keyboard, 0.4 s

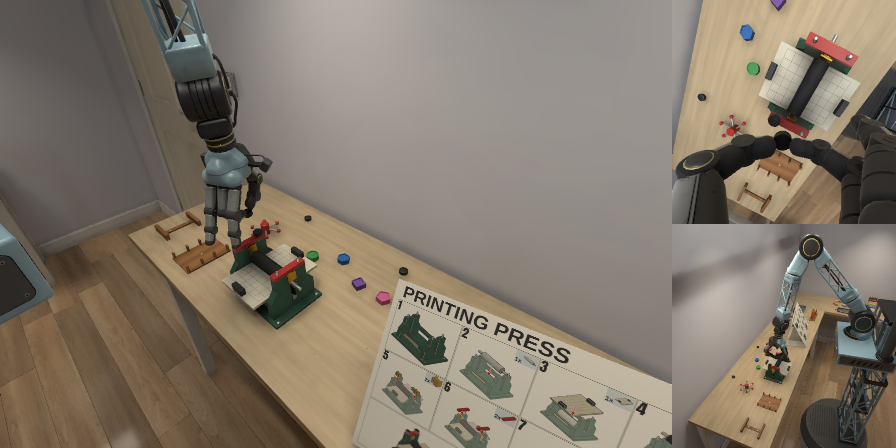R -230 421 683, 7 99 12, -34 13 -93, 15, tips 0 -22 158, 30 95 176, 0 17 160, -30 106 172. Base. Camera 640, -2 56 83, 100 3 0

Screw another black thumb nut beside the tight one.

> a35 f48 s14 k6 q14 j2 x15
